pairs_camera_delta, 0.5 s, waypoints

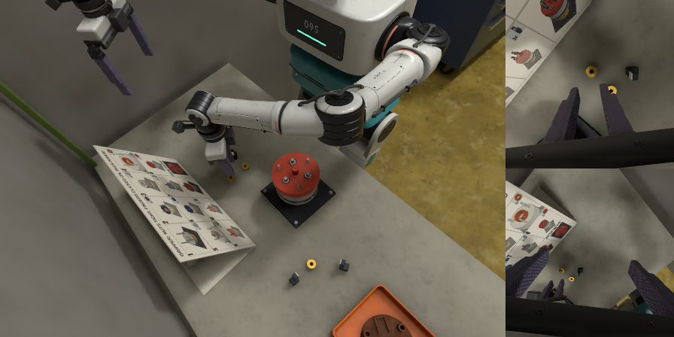R -293 -250 786, 17 49 86, 23 -86 45, 128. L -67 -8 914, 17 49 85, -5 -86 50, 33. Base. Camera 866, -16 -49 -86

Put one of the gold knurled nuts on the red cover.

R: position x=+0 y=+0 z=+0 rotation rx=+0.0 ry=+0.0 rz=+0.0 | L: position x=-13 y=+8 z=+26 rotation rx=-2.7 ry=-8.2 rz=-13.0
